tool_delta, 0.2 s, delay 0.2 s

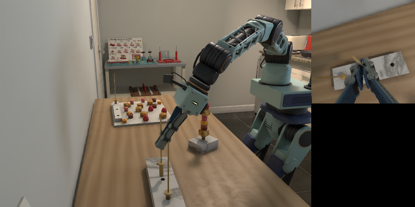R 14 343 697, -52 85 -7, -13 0 99, 3. Base. Camera 504, 0 31 95, 100 1 0

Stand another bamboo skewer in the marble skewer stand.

R492500507499500499497
